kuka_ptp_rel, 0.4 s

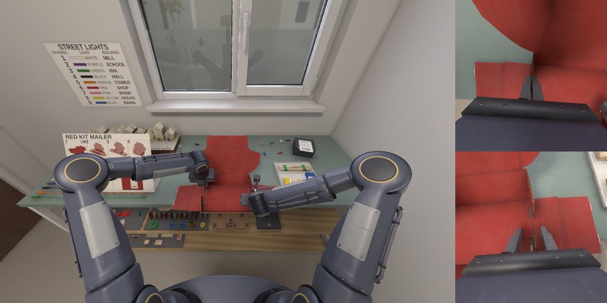R joints 16 44 40 127 -117 53 109, 474 -111 769, 61 0 -79, 0 -100 0, 40. L joints 17 48 46 98 -71 60 60, 533 113 798, 27 0 -96, 0 -100 0, 2. Torso joints 388. Base. Head 0 40. Camera 57 0 1412, 76 0 -65, 0 -100 0

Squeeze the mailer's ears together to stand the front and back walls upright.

R: PTP_REL {A1 -0.14, A2 1.95, A3 -1.25, A4 -4.49, A5 0.35, A6 -1.60, A7 -3.15}
L: PTP_REL {A1 -0.82, A2 -4.04, A3 -4.21, A4 12.53, A5 -18.64, A6 -9.78, A7 19.91}
L: GRIP(0.0)
